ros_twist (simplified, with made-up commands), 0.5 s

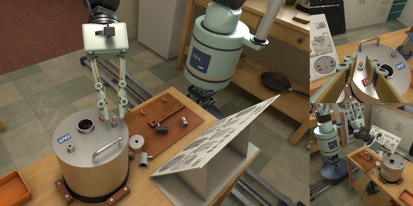R 848 206 258, 37 67 -64, 86 -50 -3, 26. Camera 1094 581 720, -54 -49 -69, -73 68 9

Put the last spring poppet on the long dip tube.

twist: {linear: {x: -0.023, y: -0.029, z: 0.027}, angular: {x: 0.00, y: 0.00, z: 0.00}}
gripper: {position: 0.026}
